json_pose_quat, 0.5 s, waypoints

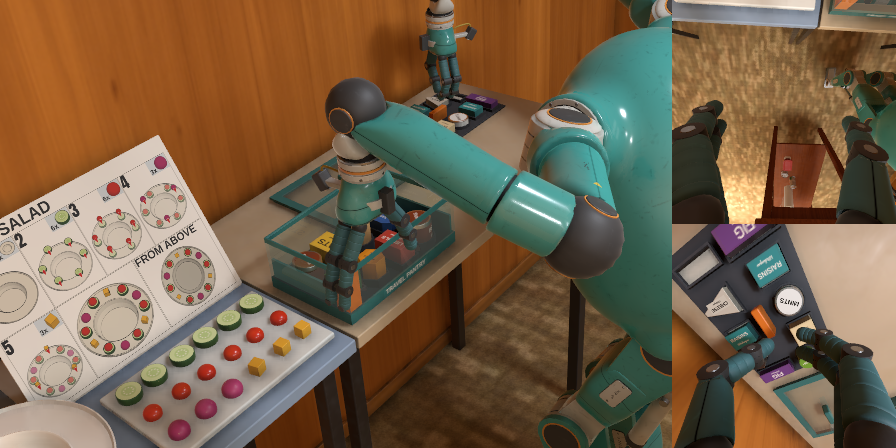R 553 -160 94, 1 4 -100, -90 43 1, 23, tips 0 -19 144, 12 21 146, -12 21 145. L 104 577 254, 0 0 -100, -1 -100 0, 126, tips 0 75 145, 12 -74 147, -12 -74 147. Base. Camera -562 1269 960, 61 -58 -55, -74 -67 -12
{"right": {"position": [0.553, -0.160, 0.094], "rotation": [0.014, -0.531, 0.847, 0.017], "gripper": 0.023, "thumb": [0.000, -0.019, 0.144], "index": [0.012, 0.021, 0.146], "middle": [-0.012, 0.021, 0.145]}, "left": {"position": [0.104, 0.577, 0.254], "rotation": [0.002, 1.000, -0.004, -0.002], "gripper": 0.126, "thumb": [0.000, 0.075, 0.145], "index": [0.012, -0.074, 0.147], "middle": [-0.012, -0.074, 0.147]}, "base": [0.000, 0.000, 0.000]}

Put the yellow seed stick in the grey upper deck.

{"right": {"position": [0.454, -0.067, 0.093], "rotation": [0.008, -0.276, 0.961, 0.024], "gripper": 0.029, "thumb": [0.000, -0.023, 0.146], "index": [0.012, 0.022, 0.147], "middle": [-0.012, 0.023, 0.146]}, "left": {"position": [0.105, 0.577, 0.254]}}
